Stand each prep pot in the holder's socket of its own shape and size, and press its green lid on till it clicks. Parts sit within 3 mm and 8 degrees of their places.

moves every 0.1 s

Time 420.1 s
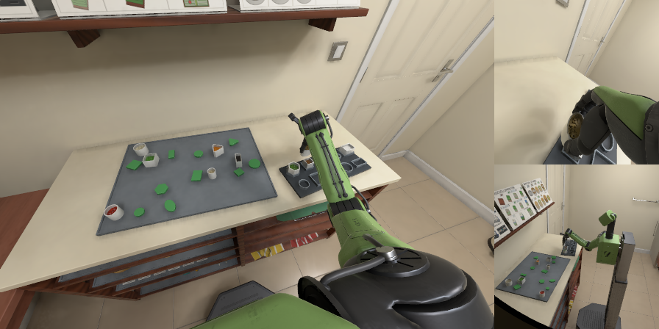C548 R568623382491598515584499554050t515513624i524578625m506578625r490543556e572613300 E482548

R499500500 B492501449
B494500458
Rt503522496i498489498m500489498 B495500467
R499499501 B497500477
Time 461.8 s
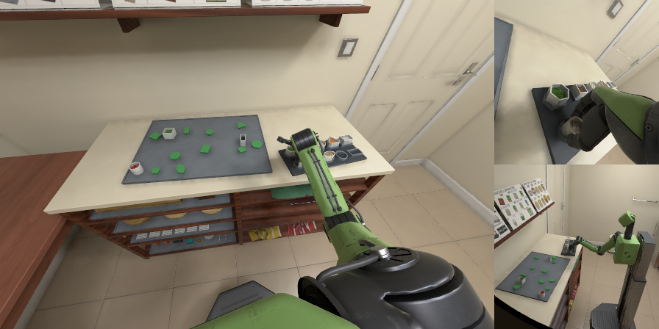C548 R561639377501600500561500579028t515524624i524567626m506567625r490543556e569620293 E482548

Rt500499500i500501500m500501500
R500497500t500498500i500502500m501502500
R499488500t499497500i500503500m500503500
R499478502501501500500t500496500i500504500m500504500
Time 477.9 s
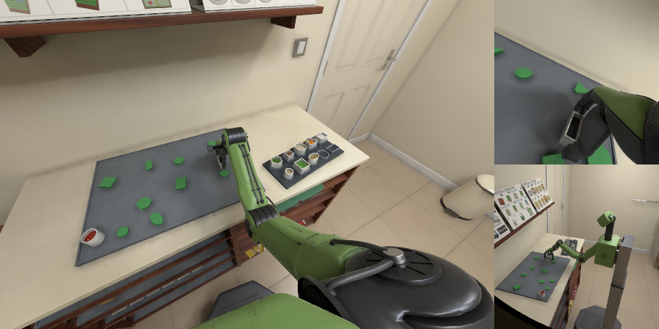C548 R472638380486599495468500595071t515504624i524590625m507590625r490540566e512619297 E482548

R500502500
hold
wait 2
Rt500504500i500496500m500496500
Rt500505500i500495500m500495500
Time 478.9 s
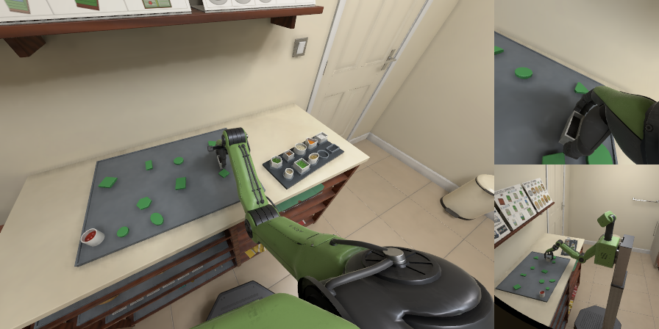C548 R472639380487599495468500595056t515511624i524582625m506582625r490540566e513619297 E482548

Rt500504500i500495500m500495500
Rt500504500i500495500m500495500
Rt500499500i500495500m500495500
Rt500507499i500498499m500497499r500500499
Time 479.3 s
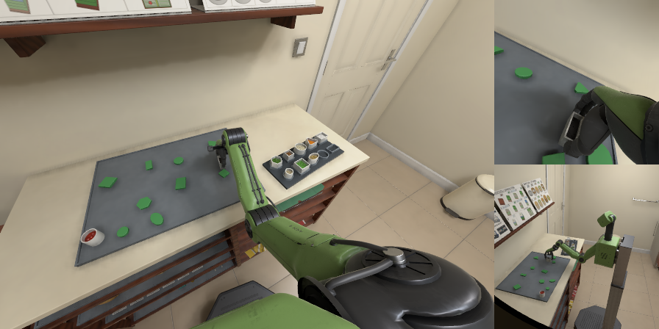C548 R472639380487599495468500595052t515511624i524578625m506578626r490540566e513619297 E482548

Rt501516498i500495499m500495498r500500497
Rt502523497i499493499m500493498
Ri499491499m499492498r500500497
Rt501521497i499489499m499489498r500500497
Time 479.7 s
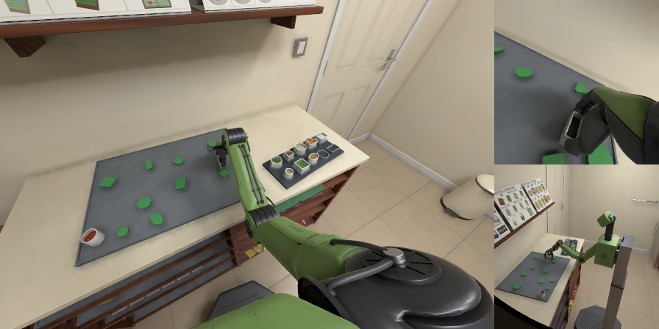C548 R472639380487599495468500595049t515515624i524579625m506579625r490540563e513619297 E482548

Ri499488499
Rr500500497
hold
Rr500501497
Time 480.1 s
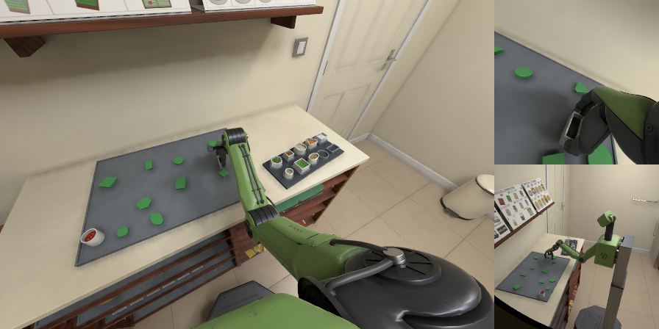C548 R472639380487599495468500595049t515514624i523578626m506578625r490540559e513619297 E482548

R500498500
R500486500
R502472501r500501498
R513462504500505501500
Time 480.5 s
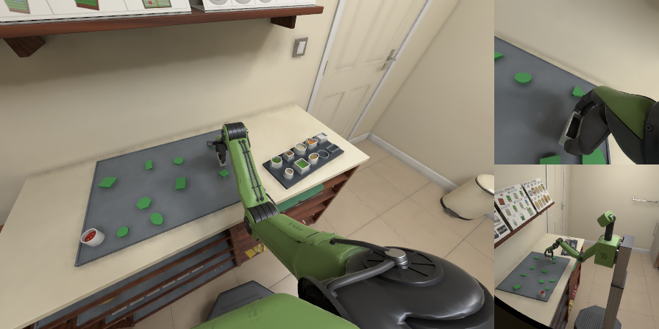C548 R473632380486599495469500595049t515514624i523578626m506578625r490542557e512617298 E482548

R527463508500510501500
R541475512500514500500
R550490515500517500500
R555499516500518499500
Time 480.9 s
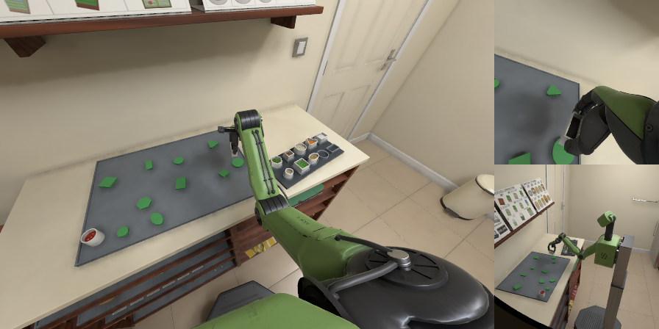C548 R490623385485599499490500599049t515514624i523578626m506578625r490542556e520615304 E482548

R555500516500518499500
R555499517500518499500
R556500517500518499500
R556500517500518499500
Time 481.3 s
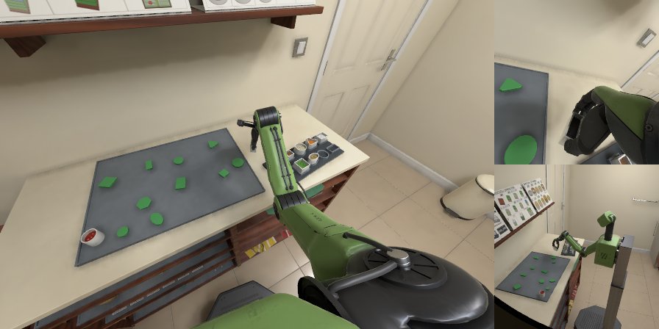C548 R513623392487599502515500599049t515514624i523578626m506578625r490542556e534615307 E482548

R556500516501517499500
R556499517501517499500
R556499516500517499500
R556499516500517499500
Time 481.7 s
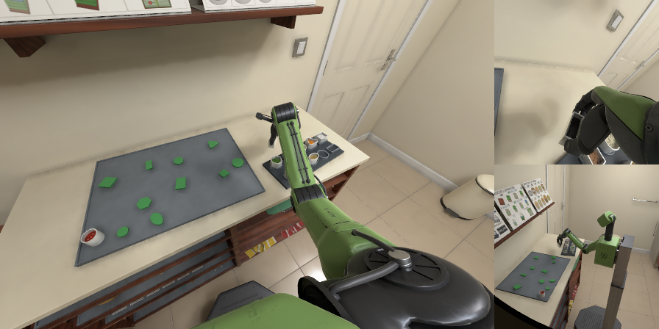C548 R535623399489599505539499592049t515514624i523578626m506578625r490542556e547612310 E482548

R556500516500517499500
R556499516500516500500
R556499516501516500500
R556499516501515500500
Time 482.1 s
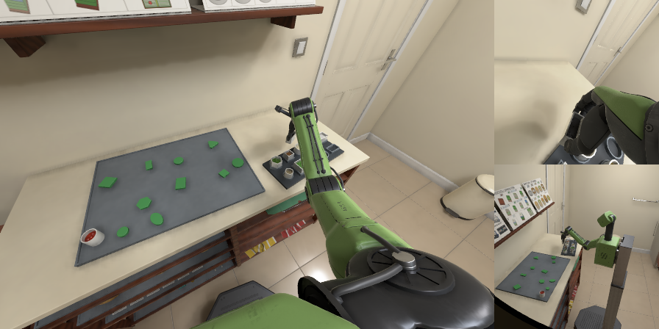C548 R558623406490599508559499581049t515514624i523578626m506578625r490542556e557605314 E482548

R555500515500514500500
R550499514500512501500
R542499512501510501500
R525499506
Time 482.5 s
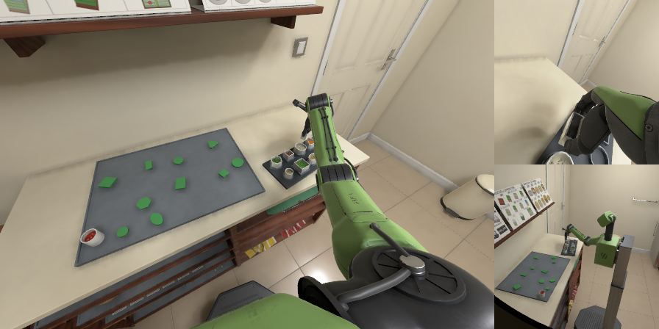C548 R577623412490599510571500570049t515514624i523578626m506578625r490542556e563597318 E482548

R510499501501502500500
hold
hold
hold
hold
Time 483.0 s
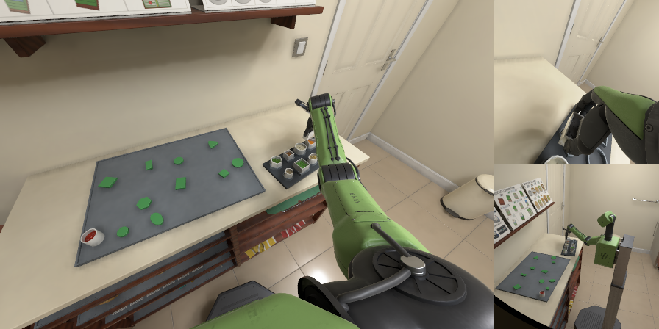C548 R578623412491599510572500570049t515514624i523578626m506578625r490542556e564596318 E482548

B502500495
B507500481
R500500500 B514500462
R501501501 B519499448
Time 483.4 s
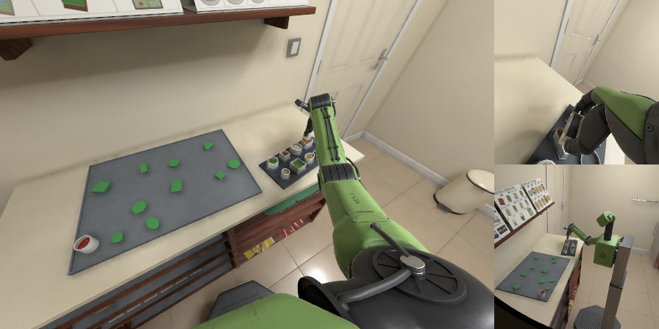C548 R578623412491599510572499570049t515514624i523578626m506578625r490542556e565596318 E482548

R502501501 B521499444
R501500500500500500500 B518499451
B512500468
R498498499
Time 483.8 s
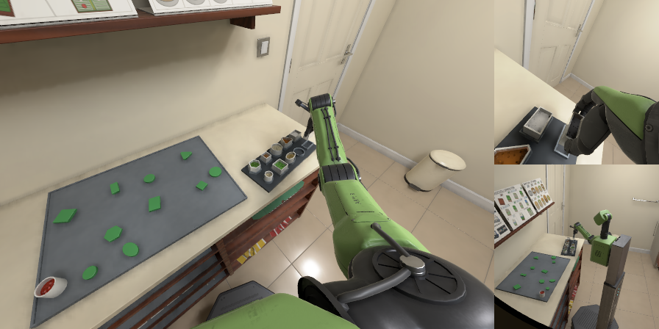C548 R578624411491599510572500569049t515514624i523578626m506578625r490542556e564596317 E482548

R497498499
hold
hold
hold
